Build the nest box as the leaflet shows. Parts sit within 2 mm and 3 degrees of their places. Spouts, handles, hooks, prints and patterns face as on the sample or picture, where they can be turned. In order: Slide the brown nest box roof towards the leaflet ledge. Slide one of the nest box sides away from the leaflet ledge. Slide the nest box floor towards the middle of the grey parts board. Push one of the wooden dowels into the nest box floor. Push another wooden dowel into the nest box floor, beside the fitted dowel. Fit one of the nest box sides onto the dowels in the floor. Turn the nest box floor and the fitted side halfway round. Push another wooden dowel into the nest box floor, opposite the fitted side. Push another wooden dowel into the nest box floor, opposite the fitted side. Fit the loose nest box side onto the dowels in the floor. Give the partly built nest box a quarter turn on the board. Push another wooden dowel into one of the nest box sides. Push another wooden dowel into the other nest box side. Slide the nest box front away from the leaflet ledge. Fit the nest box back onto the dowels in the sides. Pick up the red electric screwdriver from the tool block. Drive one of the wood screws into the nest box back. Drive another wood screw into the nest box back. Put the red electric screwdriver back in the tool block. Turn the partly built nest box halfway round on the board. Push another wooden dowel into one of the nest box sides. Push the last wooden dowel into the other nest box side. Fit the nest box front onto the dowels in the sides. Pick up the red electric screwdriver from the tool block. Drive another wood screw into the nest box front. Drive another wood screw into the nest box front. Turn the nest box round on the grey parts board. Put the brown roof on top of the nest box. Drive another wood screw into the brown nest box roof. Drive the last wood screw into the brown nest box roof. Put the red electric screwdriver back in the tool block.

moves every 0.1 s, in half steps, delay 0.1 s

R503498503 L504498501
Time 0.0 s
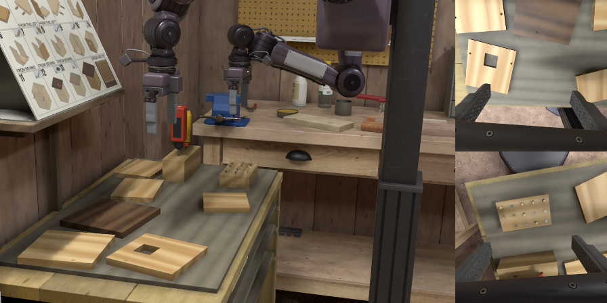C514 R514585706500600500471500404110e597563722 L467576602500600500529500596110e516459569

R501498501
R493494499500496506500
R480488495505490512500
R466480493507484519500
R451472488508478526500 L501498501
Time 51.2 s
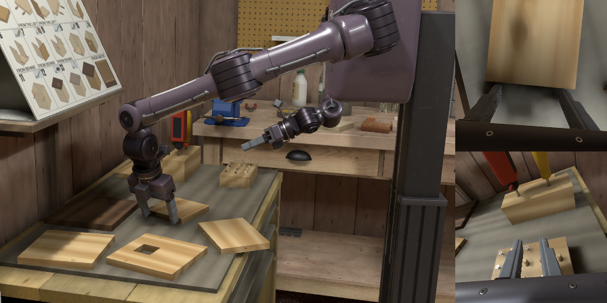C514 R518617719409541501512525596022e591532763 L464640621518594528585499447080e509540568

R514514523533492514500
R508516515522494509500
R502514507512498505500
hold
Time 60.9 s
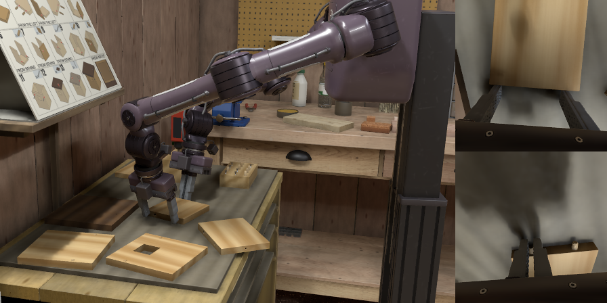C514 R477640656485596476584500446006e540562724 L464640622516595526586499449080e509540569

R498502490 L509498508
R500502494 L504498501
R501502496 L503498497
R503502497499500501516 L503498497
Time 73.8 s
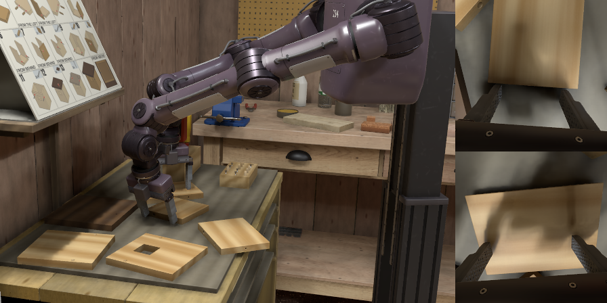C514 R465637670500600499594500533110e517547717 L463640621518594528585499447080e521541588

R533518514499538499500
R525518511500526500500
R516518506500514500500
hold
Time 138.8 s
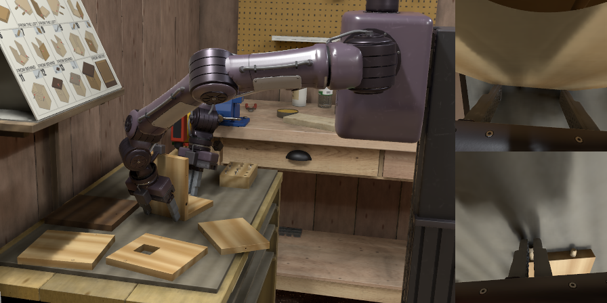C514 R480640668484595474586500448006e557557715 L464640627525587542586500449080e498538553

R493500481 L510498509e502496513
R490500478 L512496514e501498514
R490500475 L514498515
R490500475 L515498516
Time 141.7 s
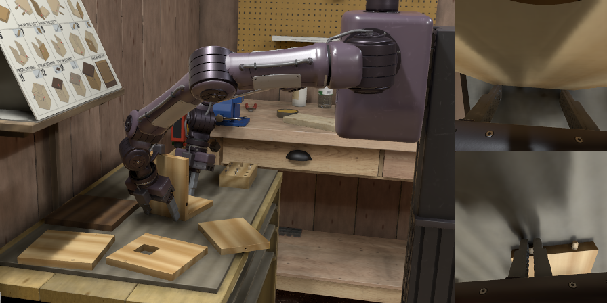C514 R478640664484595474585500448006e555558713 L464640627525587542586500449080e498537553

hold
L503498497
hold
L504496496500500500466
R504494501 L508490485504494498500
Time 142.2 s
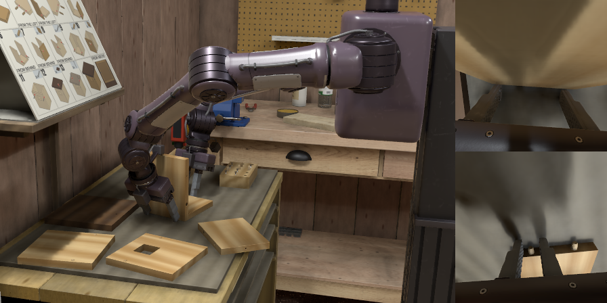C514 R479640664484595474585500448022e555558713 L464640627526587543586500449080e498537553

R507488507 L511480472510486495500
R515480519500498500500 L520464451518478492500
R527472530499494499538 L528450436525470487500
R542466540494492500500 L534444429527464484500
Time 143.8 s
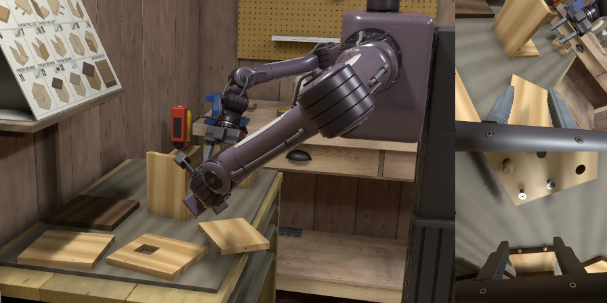C514 R497626682476587457587500451060e585549730 L498613582492542590572440534046e549535478

L556508467512466465500
L556514470514466467500
L557520473517466467500
L555530474521466468500
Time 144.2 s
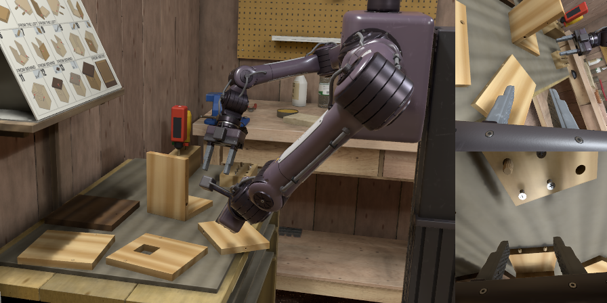C514 R497626682476587457587500451060e584549730 L508615576480538590547423543046e558531475

L554540476525470469500
L550550480531474471500
L544556483536478475500e439574523
L540562488540484477500e445606534
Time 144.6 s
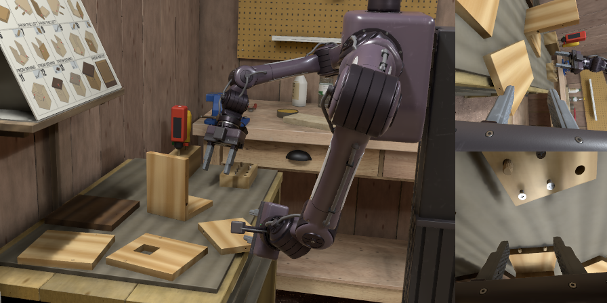C514 R497626682476587457587500451060e584549730 L521627571467522592515405529046e551540477

Re499494501 L537564495541490478500
L526552507536494484500
L514536518528496490500
L503520521515498495500e510554525
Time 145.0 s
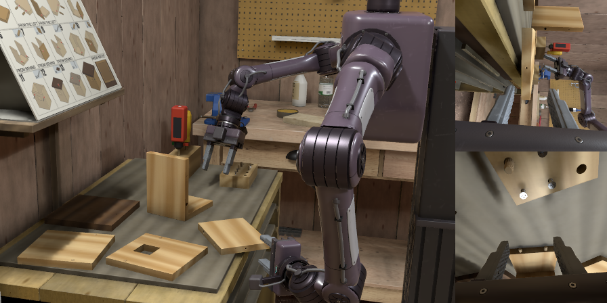C514 R497626682475587457587500451060e584548730 L526638571464504593502400505046e546559485

L495508520505500497500e510522509
L498502511501500499500
L500500503
hold
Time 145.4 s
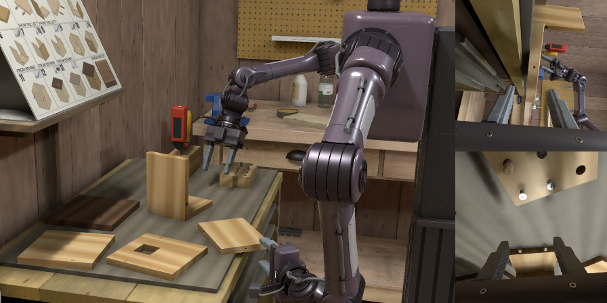C514 R497626682476587457587500451060e584548730 L526640575464500593500400500046e548567488

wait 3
L501500501
R501500501
hold
hold
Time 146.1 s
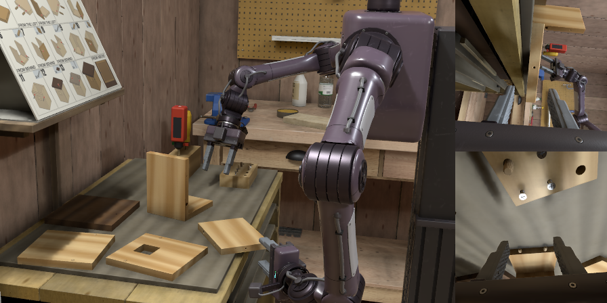C514 R497626682476587457587500451060e584548730 L526640575464500593500400500046e548567488

hold
L500498508
L498498517
L496498529
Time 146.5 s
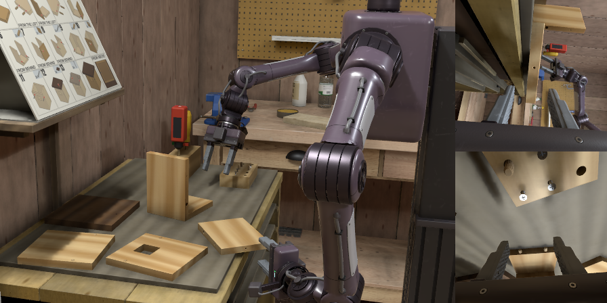C514 R497626682476587457587500451060e584548730 L526640577464500593500400500046e547567489

L495498536
L493498537
L493498532
L494498522
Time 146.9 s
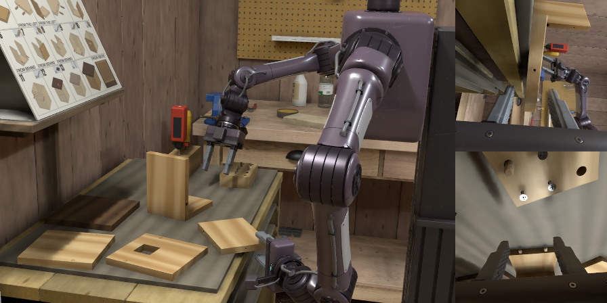C514 R497627682476587457587500451060e584548730 L524639584464500593500400500046e546568490

L496498513501500501460
L500498506501500501460
L501498501500500500460
hold
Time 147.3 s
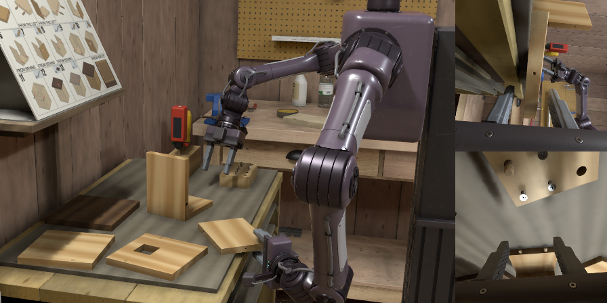C514 R497626682476587457587500451060e584548730 L523639586464499593500400500043e545570491

L501500499500500500464
hold
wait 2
L501498499
L501490499
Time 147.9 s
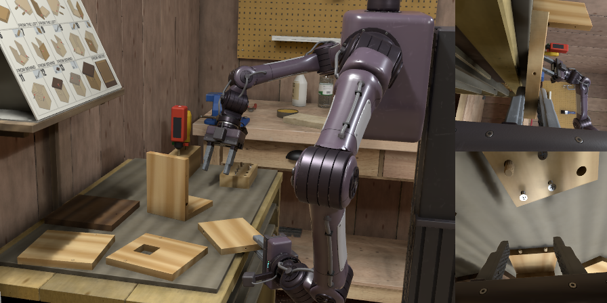C514 R497626682476587457587500451060e584548730 L523639586464500593500400500016e545570491

L501478501
L503462505499504501500
L505446512495508503500
L509438529488514505500
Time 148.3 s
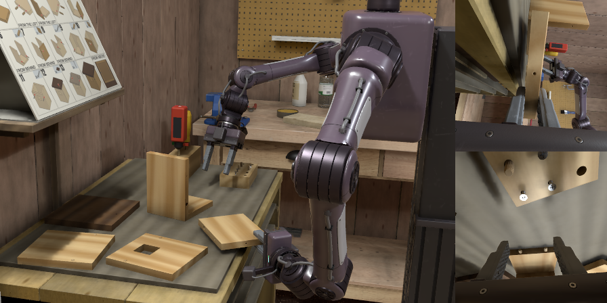C514 R497626682476587457587500451060e584548730 L523635587465501594500400501016e545565489

L510434546482520505500
L509434562475528507500
L507434570471532509500
L497438572466534507500
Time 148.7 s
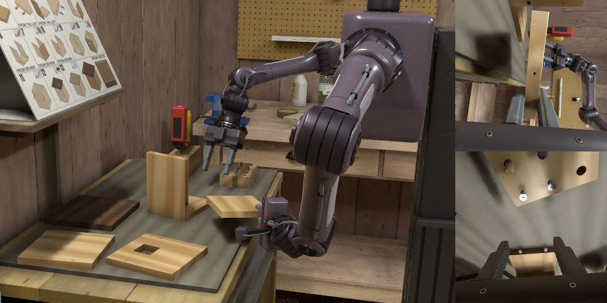C514 R497626682476587457587500451060e584548730 L525621596479514597504401515016e543550483

L487446572462534506500e462470512
L473452569461530505500
L464454567462528503500
L457456563459526501500
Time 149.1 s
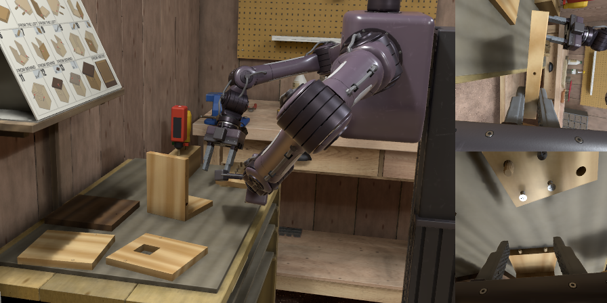C514 R497627682476587457587500451060e584548730 L522610612501541591515410540016e536543485

L451456561457524499500
L449454559457522499500e389450615
R503498500 L451454558456520501500
L452456559456518504500
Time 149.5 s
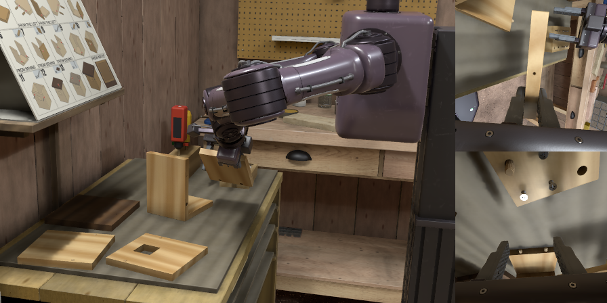C514 R497627682476587457587500451060e584548730 L511600626518568572524427563016e513536504

L455458562456518507500
L462468566455516511500
L473480569457514515500e488424680
L481500572459510519500e514438682
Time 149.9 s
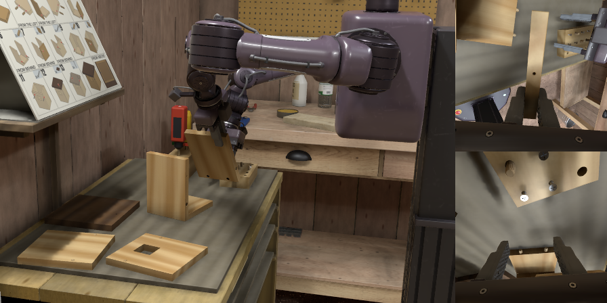C514 R497626682476587457587500451060e585548730 L500592642522590537538457582016e499515548

L487514572462508525500e537458681
L493528564466508526500e553480669
L496538555470506524500
L496542531481504518500
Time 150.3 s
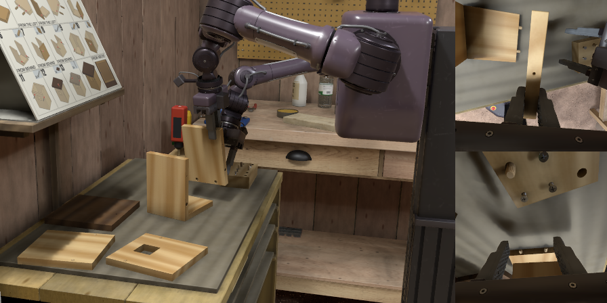C514 R497627682476587457587500451060e585548730 L497594656509599511547486587016e506509576

L493540507491504510500
L492532490496502504500
L495520488
L500508492
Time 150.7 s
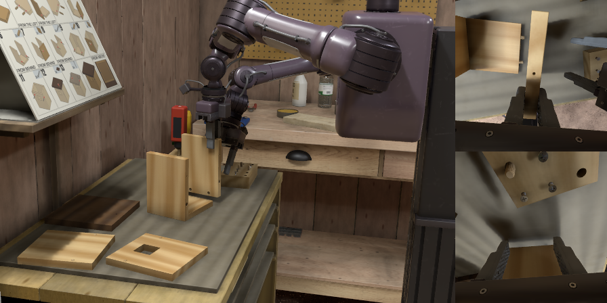C514 R497626682476587457587500451060e584548730 L495603660500600500549500587016e512513590

L503502497
hold
hold
hold
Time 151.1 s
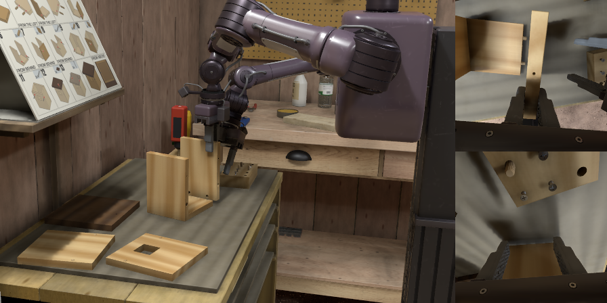C514 R497626682476587457587500451060e584548730 L495604660500600500549500587016e512513589

hold
L503498494
L502496491
L503496494
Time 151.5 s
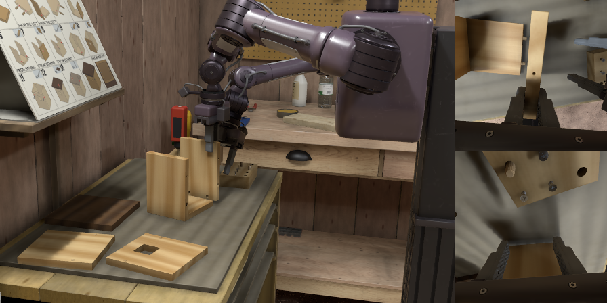C514 R497627682476587457587500451060e584548730 L495604659500600500549500587016e512513589

hold
hold
hold
L501500496
hold
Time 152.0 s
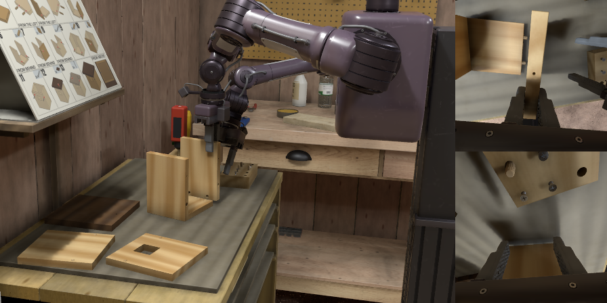C514 R497626682476587457587500451060e584548730 L495604659500600500549500587016e511513589

L500502494501500501500
L500504494
L500506492
L500504492
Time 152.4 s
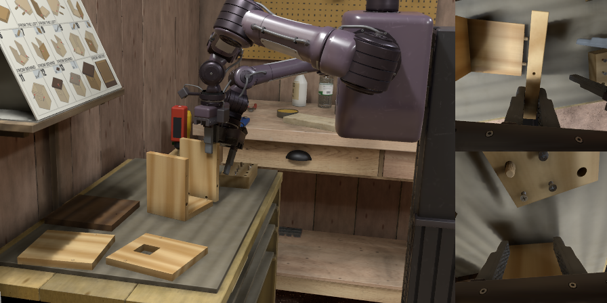C514 R497626682476587457587500451060e584548730 L495605659500600500549500587016e511514588

L500502492
L501500493
L500500494
L500500494
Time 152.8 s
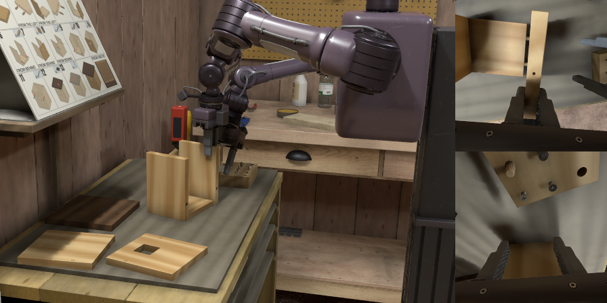C514 R497626682476587457587500451060e584548730 L494607658500600500549500587016e510514587

L500498494
L500500494500500500529
L501500496
hold
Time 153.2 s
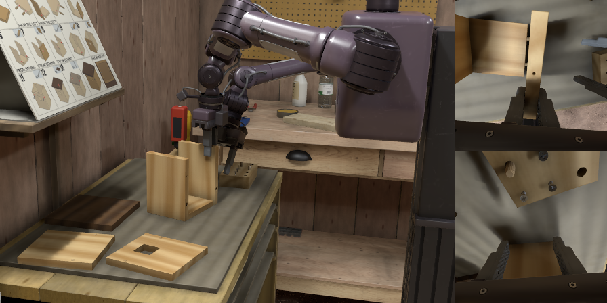C514 R497626682476587457587500451060e584548730 L494607657500600501549499587016e510514587

hold
hold
hold
L503496497
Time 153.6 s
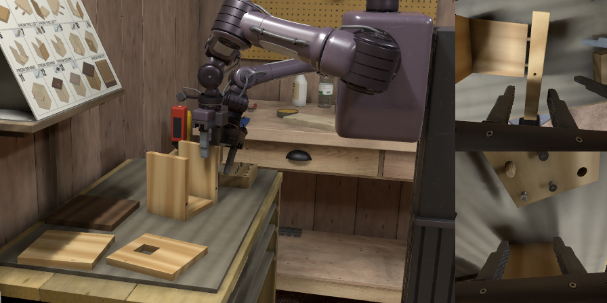C514 R497627682476587457587500451060e584548730 L494607657500600500549500587045e510514587

L503488497
L503476497
L501458496
L502444491500502500500
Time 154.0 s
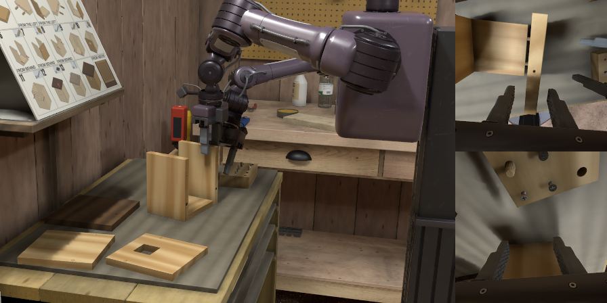C514 R497626682476587457587500451060e584548730 L494603657500600500549500587045e510513587

L500444473503510497500e497462473
L495454452504520496535
L490468424508530494500
L486482404510540492500
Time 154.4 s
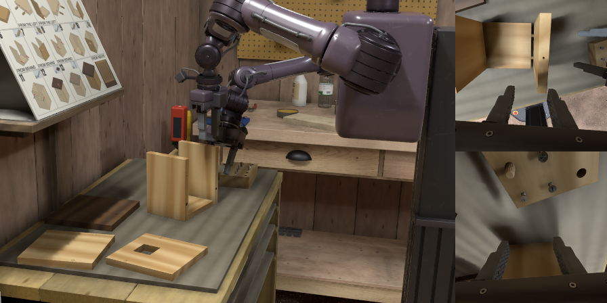C514 R497626682476587457587500451060e584548730 L493592650502600503559497581045e509505579

L479490398512546492500
L478496402512548492500e486488399
R503500497 L476502413514548496500e497488411
R500502494 L472506424515548498500
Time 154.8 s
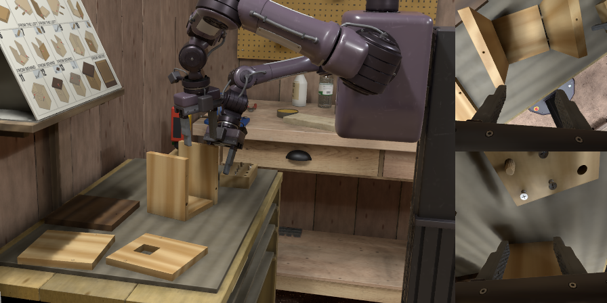C514 R497626682476587457587500451060e584548730 L487591627510599512585486551080e503501550

R494504486 L468518434517546499500
R488504478500502500500 L466528445519546503500
R486508471 L465544455522546506500
R484510467 L467556465522544509500
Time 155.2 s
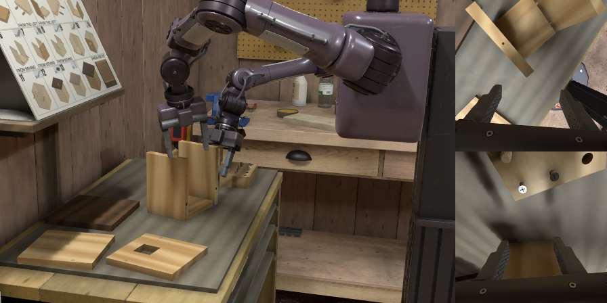C514 R495628679475587457587500451060e582549729 L480596616514597520596482521080e503503539

R484512467 L469568478522544509500
R486514471 L471578490522544509500e487542502
R489520477 L469590504525544509500
R492524482 L467594519525542509500e480574528
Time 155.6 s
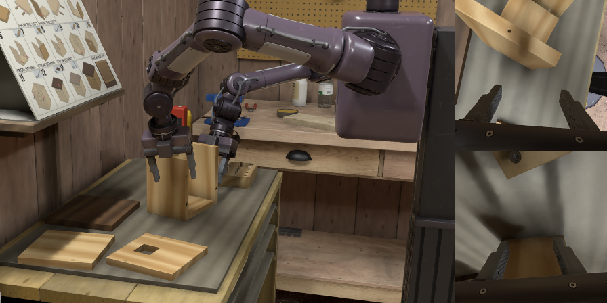C514 R491631672475587457587500451060e577552727 L473612612517594531598487485080e502511534

R495526485 L465594530523538507500e481584548
R497526489 L467590540523536504500
R498520493 L475574542519528503500
R500512494 L488558540513518504500
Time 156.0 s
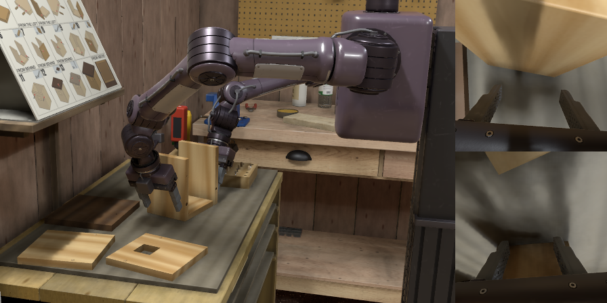C514 R490638669475587457587500450060e574556725 L465635621525588542589497454080e498531546

R501504496 L497534530507510504500
L505516515
L506504505
hold
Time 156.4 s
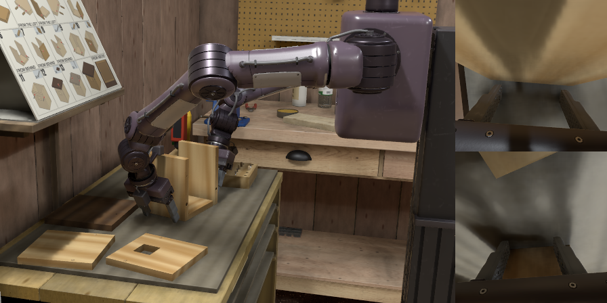C514 R490638669475587457587500451060e574557724 L464640625525587543587500450080e498536551

hold
hold
L501498499
hold
R501498496 L501498501
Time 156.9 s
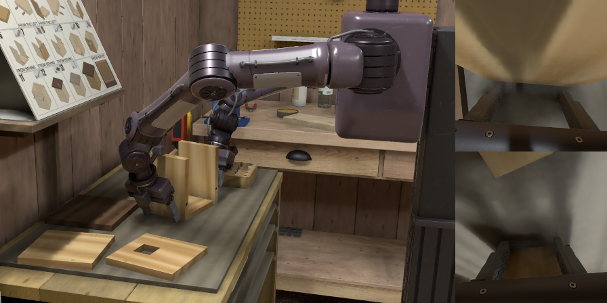C514 R490638669475587457587500451060e574557724 L464640625525587543587500450080e498536551

hold
hold
hold
R501498496
R498500493 L503498497
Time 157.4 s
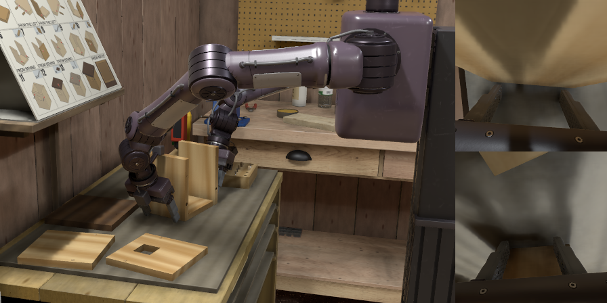C514 R489638669475587457587500450060e574557724 L464640626525587543587499450080e498536552

R495502488
R495504485 L504498498
R493502483
R495500485 L504498498
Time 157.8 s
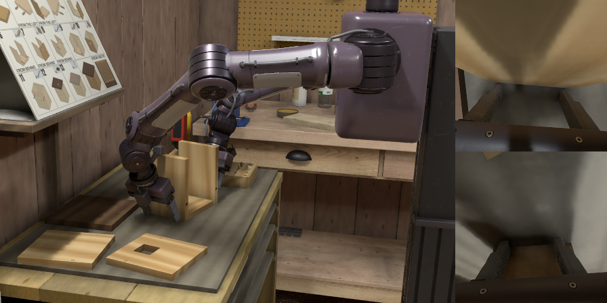C514 R488639667475587457587500450060e572558723 L465640626525587543587499450080e498536552

R495500488500500500500 L504498498
R495498488 L504498501
R495498488 L506498505
R493496483 L508498510
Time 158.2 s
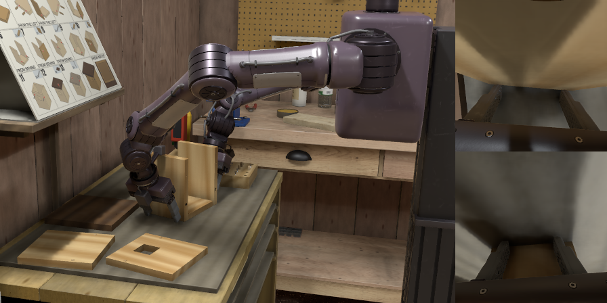C514 R487640665476587457587500450060e570559722 L465640626525587543587499450080e498536552

R493496481 L511498512
R490494478 L514498515
R490494478 L515498516
R490494475 L517496518
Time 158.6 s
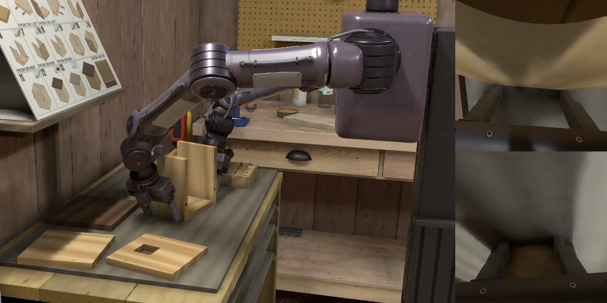C514 R487640664477588458587499450060e569559722 L465640626524588542587500451080e498536552

hold
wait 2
L518498519
R490494475 L518498522
R489494474 L520498523
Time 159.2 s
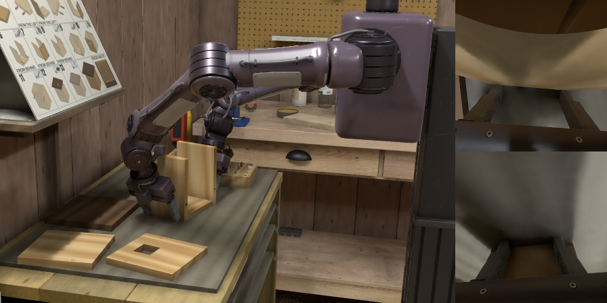C514 R486640664477588459587500450060e569559721 L465640626524588541587500451080e498535552

R489494471 L523498526
R487494470 L524498530
R487494467 L524496533
R487494467 L526496534
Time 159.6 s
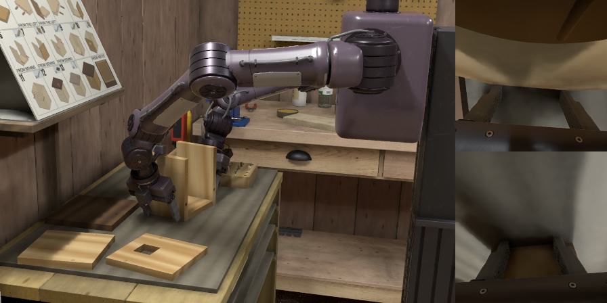C514 R486640664477589460587500451060e568559721 L465640626523588540587499451080e498535553

hold
R487494467
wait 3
R485494465 L527498535
hold
R487494464
